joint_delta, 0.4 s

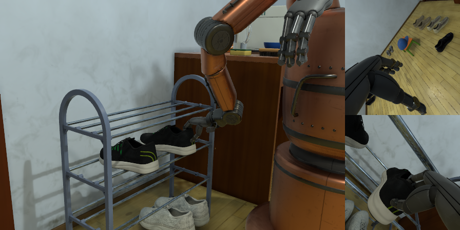R joints 49 109 -36 88 38 -70 40, 62 -524 460, -1 -41 -91, -2 -91 41, 14, tips 13 27 105, 17 63 105, 3 44 105, -10 52 101. L joints -47 59 -29 112 48 -15 -20, 492 -24 806, 0 0 -100, -100 0 0, 81, tips 13 10 103, 18 -89 104, 3 -89 105, -11 -90 102. Torso joints 63. Camera 1040 142 832, -77 -59 -23, -61 79 2

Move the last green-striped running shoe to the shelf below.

R529510536473533420447554t500472499i501525500m499530501r500524501
